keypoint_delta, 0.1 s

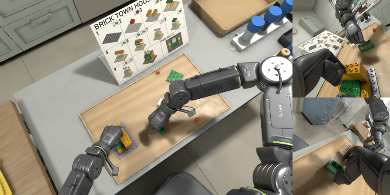R 58 832 208, 0 100 0, -71 0 -70, 16, tips 14 19 91, 14 60 91, 5 36 62, -8 34 56, -18 33 50. L -91 805 170, 20 94 27, -37 32 -87, 0, tips 17 -36 68, 15 -39 104, 5 -37 62, -8 -34 55, -19 -32 50. Base. Camera 1733, 1 93 38, 100 -1 0

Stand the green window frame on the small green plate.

R498516502496500495505500503t500505500i500495500m500500500r500500500l500500500 L500516501500500496500501496t500500500i499499500m500500500r500500500l500500500 B500500500
